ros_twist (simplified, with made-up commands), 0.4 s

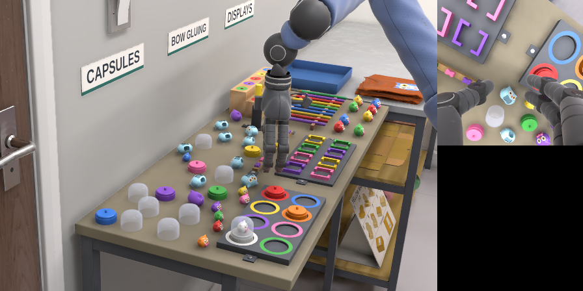R 391 -605 853, 2 0 -100, 67 74 1, 51, tips 0 -38 177, 15 36 178, -15 36 178. Base. Camera 1520 265 1452, -68 -63 -37, -69 72 5

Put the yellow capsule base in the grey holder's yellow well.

twist: {linear: {x: -0.118, y: -0.152, z: 0.007}, angular: {x: 0.00, y: 0.01, z: -0.71}}
gripper: {position: 0.051}
thumb: {thumb_x: 0.000, thumb_y: 0.000, thumb_z: 0.000}
index: {index_x: 0.000, index_y: 0.000, index_z: 0.000}
middle: {middle_x: 0.000, middle_y: 0.000, middle_z: 0.000}
cmd_vel: {linear: {x: 0.000, y: 0.000}, angular: {z: 0.000}}
